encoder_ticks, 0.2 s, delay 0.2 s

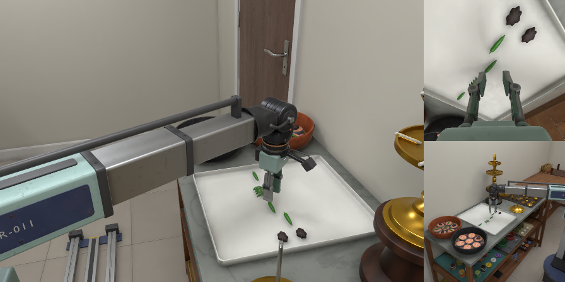R joints 64 88 148 148 0 -88 72, 377 -681 73, 0 0 -100, -69 73 0, 34. Torso joints 613. Base. Camera -326 -384 647, 86 -17 -48, -21 -98 -3
2781,3053,148,148,2050,1043,2868,34,613,0,0,2048

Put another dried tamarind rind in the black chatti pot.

2867,3041,146,146,2046,1057,3110,34,613,0,0,2048
